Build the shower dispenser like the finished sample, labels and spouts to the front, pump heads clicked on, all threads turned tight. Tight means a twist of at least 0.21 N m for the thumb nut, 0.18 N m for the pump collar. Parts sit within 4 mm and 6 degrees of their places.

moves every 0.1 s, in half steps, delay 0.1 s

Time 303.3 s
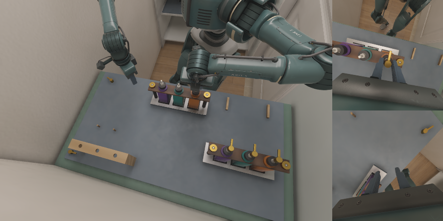C566 R447653359500600499444501583042e435586432 L518645342506597525597500476027e589587315

L500470498484500505500
L498484496469500508500
L500496498467500508500
L500502500473500508480
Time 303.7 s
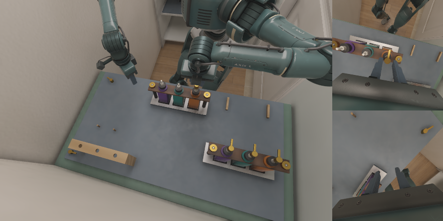C566 R447653359500600499444501583042e435586432 L518639341502600510597500476027e589583316

L500502498484500505500
hold
hold
hold
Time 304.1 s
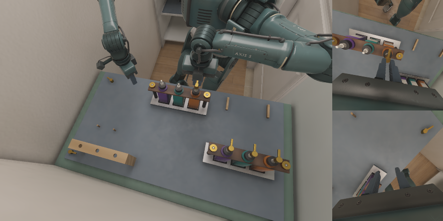C566 R447653359500600499444501583042e435586432 L518640341500600499597500476004e589583317

hold
L500502500
L500510500e500496502
L500518500
L500520500
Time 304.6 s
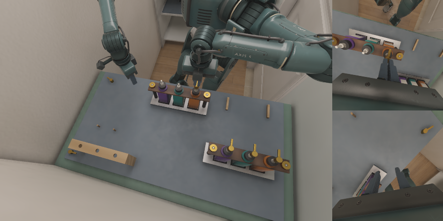C566 R447653359500600499444501583042e435586432 L518641341500600500597500476004e589582317

L500522500
L500526500
L500532500
L502528500
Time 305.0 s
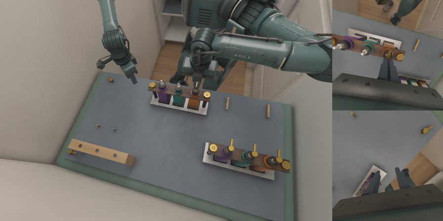C566 R447653359500600499444501583042e435586432 L518643341499600499597501476004e589583316

L502526500
hold
hold
L502510500
L502498500502500498537
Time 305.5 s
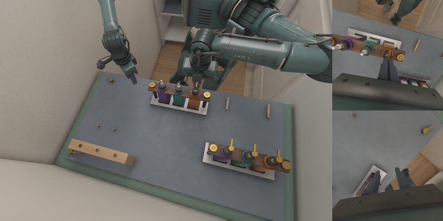C566 R447653359500600499444501583042e435586432 L518643341499600499597501476004e589583316

L500494500
hold
hold
hold
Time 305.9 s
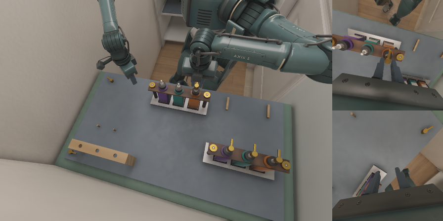C566 R447653359500600499444501583042e435586432 L518642341500600500597500476028e589583317

L500500500
L500502500500498500500
L500510500500486500500
L500520500500470500500
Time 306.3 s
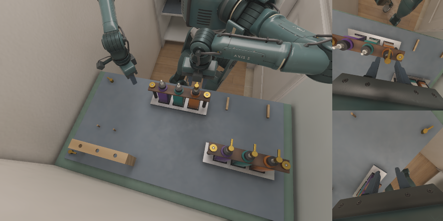C566 R447653359500600499444501583042e435586432 L518643341500600500598500478041e589583316

L500530500500450500500e498502498
L500538500500438500500e496502498
L500536500500442500500e494516494
L500534500500452500500e495522492
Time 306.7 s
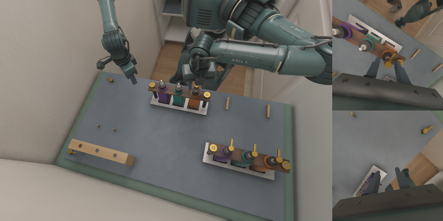C566 R447653359500600499444501583042e435586432 L518650341500600500599500517041e588585315

L500532500500470500500
L500528500500488500483
L500516500
L500506500
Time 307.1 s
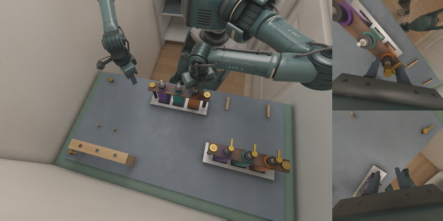C566 R447653359500600499444501583042e435586432 L518656341500600500594500535033e587587314

hold
hold
L500502500500504500500
L500502500500514500500
L500502500500554500500
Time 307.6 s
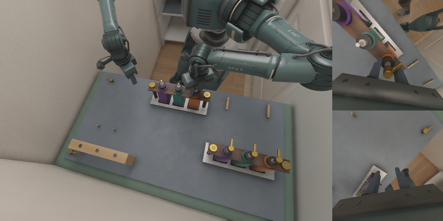C566 R447653359500600499444501583042e435586432 L518656341500600500594500533032e587587314

L500502500500594500500
L500502500500596500500e502504498
L502502502500578500500
L502502502500544500500
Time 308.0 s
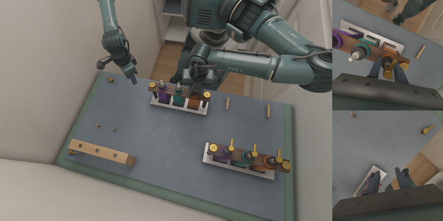C566 R447653359500600499444501583042e435586432 L518656341500600499597500475032e587589314

L500502500500516500490
hold
hold
hold
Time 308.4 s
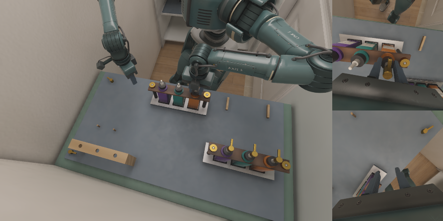C566 R447653359500600499444501583042e435586432 L518656341499600499593500465031e587589314

hold
L500502500500502500510
hold
hold
hold
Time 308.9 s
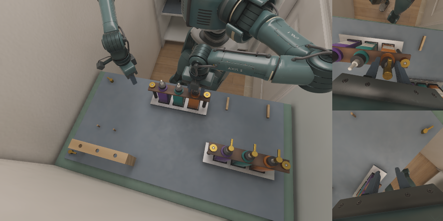C566 R447653359500600499444501583042e435586432 L518656341500600499593500464041e587589314

L500490500500496500500
L500472500500488500500
L500460500500482500500
L500458500500480500500
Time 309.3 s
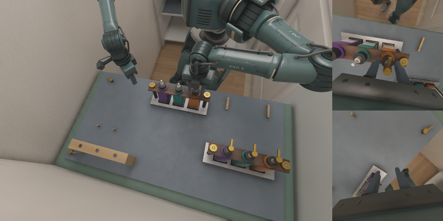C566 R447653359500600499444501583042e435586432 L518651341499600499596500471041e588588315

L500470500500484500500
L500488498
hold
L500500500
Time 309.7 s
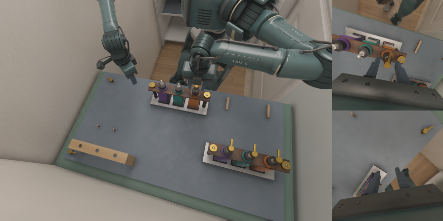C566 R447653359500600499444501583042e435586432 L518647341499600499598500478041e589587315

L500500500500500500468
hold
hold
hold
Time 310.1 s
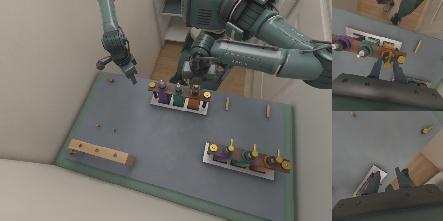C566 R447653359500600499444501583042e435586432 L518647341499600499598500478021e589587315

hold
hold
hold
L500496500
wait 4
L500498500500500500510
L500502500500500500509
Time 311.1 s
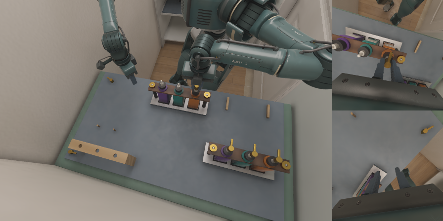C566 R447653359500600499444501583042e435586432 L518647341499600499598500478018e589587315

hold
hold
hold
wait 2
R489506507500488500491 L500482500e500486506
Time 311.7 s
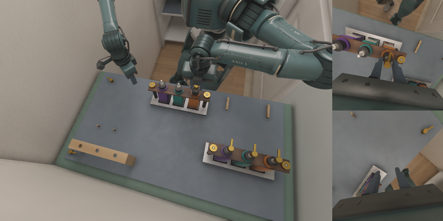C566 R447653359500600499444501583042e435586432 L518647341499600499598500478027e589587315

R477512514500472500500 L500462498
R462518523500456500500 L501448482
R452520528500444500500 L503448460
R447524532500438500500 L505468434
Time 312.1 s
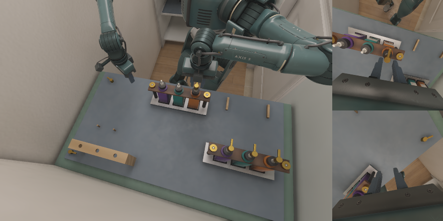C566 R441656363500600499425501566033e431590437 L519639338499600499598501478027e591584317

R445526532500434500500 L508490420
R445526532500434500500 L509500435
R445526534500434500500e481516533 L505502456
R445526534500434502500e484516531 L502500480
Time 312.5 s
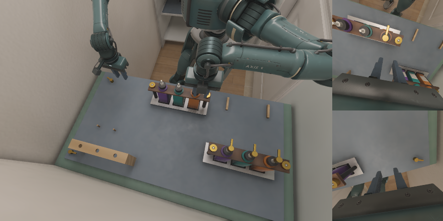C566 R429662370501600499402501522033e426594445 L521636324499600500598501478027e595588317

R445526532500434502500e486516529 L500500494
R445524532500434500500
R445524534500434500500
R445526534500436500500
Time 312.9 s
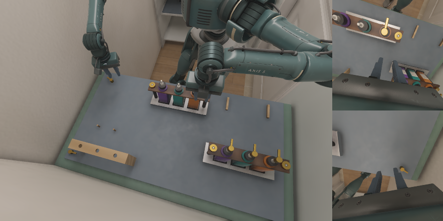C566 R416668377500600499404500472033e423599452 L521636322500600500598500478027e595588317

R447528532500434500500
R454536527500436500500
R462542521500442500500
R479544512500460502500
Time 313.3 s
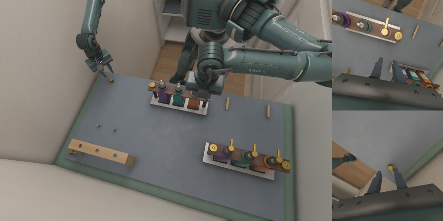C566 R405675384501600500428500430033e421604456 L521636322500600500598500478027e595588317

R494540504500480502500
R500524500
hold
hold
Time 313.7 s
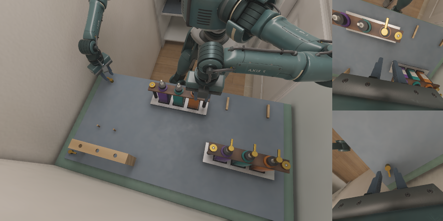C566 R404682385500600500439500421033e421607456 L521636322500600500598500478027e595588317

hold
hold
R500516500500498500500
R500532500
R500540500500498500500
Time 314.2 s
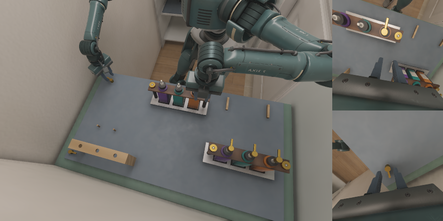C566 R404685385500600500440500420033e421609455 L521636322500600500598500478027e595588317

R500540500500498500500
R500534500
R500524500
hold
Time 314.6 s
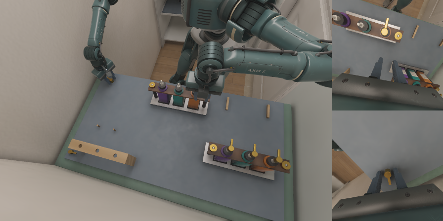C566 R404693385500600500440500420033e422613454 L521636322500600500598500478027e595588317

hold
R500500500500500500477
hold
hold
hold
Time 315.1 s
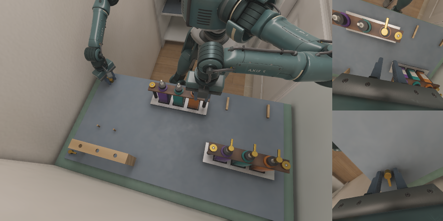C566 R404693385500600500440500420030e422613454 L521636322500600500598500478027e595588317

hold
hold
hold
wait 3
R500476500500502500500
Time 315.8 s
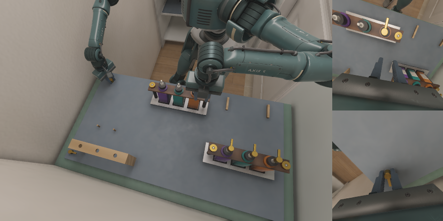C566 R404693385500600500440500420018e422613454 L521636322500600500598500478027e595588317

R504452498500506500500
R529436488500518500500e500460500
R558430474500528500500e503456488
R579432466500534500500e508454481
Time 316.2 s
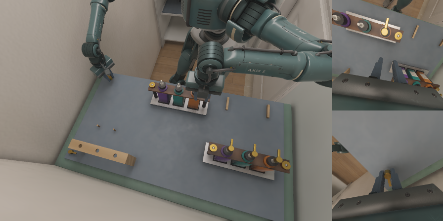C566 R408682383500600499433499426018e422605454 L521636322500600500598500478027e595588317

R587438463500536498500
R591440461500536498500
R591442459500536500500
R589442461500538500500
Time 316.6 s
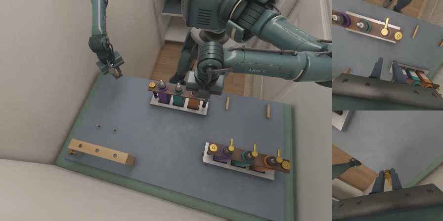C566 R427668374500600499415499447018e425597447 L521636322500600500598500478027e595588317

R589442459500538498500
R591442461500536498500
R589442461500536500500
R589442461500536500500
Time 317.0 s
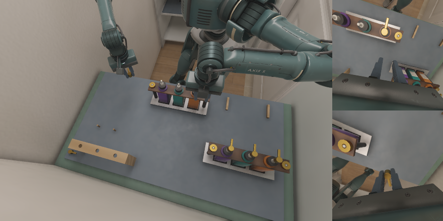C566 R448655366500600499404500472018e432589437 L521636322500600500598500478027e595588317

R591442459500536500500
R589442461500538500500
R589442461500538500500
R587450461500536498500e562466453
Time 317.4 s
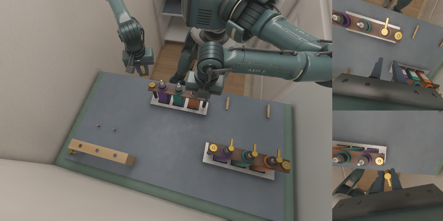C566 R468641357500600499400500501018e443581426 L521636322500600500598500478027e595588317

R579464464500534498500
R550498478500524500500
R517526493500512500500
R500524500
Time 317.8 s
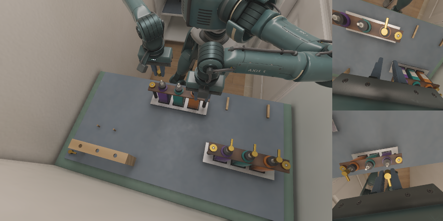C566 R482637350500600500402500522018e451579419 L521636322500600500598500478027e595588317

hold
R500502500
hold
hold
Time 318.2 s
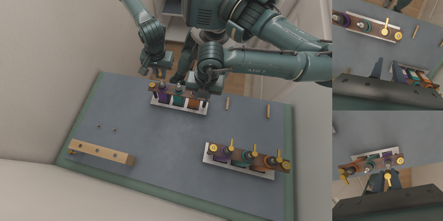C566 R482639351501600500403501523018e451579419 L521636322500600500598500478027e595588317

hold
hold
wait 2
R498516500
R498532500
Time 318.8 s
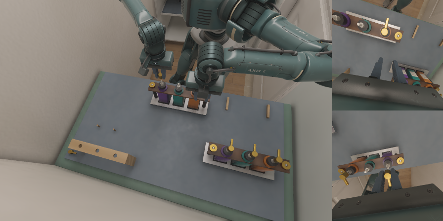C566 R482641351501600500403501523018e451580419 L521636322500600500598500478027e595588317

R498532500
R500524500
R500520500
R500516500
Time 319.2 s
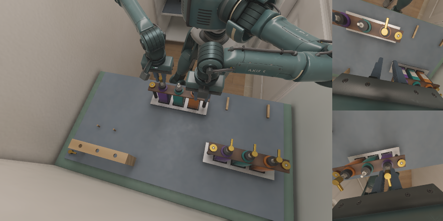C566 R481647350501600500403501523018e450583418 L521636322500600500598500478027e595588317

R500512500
hold
R500510500500500500500
hold
hold
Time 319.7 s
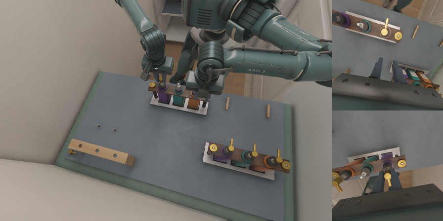C566 R481647350501600499403501523018e450583418 L521636322500600500598500478027e595588317

R500506500500500500510
R500500500502500500509
R500484500
R500470500
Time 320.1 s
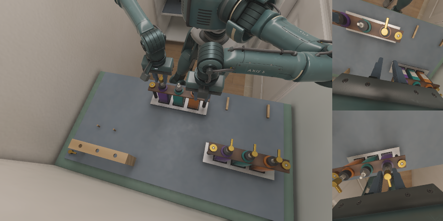C566 R481646350501600500403501523027e450582418 L521636322500600500598500478027e595588317

R500470500498500500500
R500476502
R500486502
R502494500
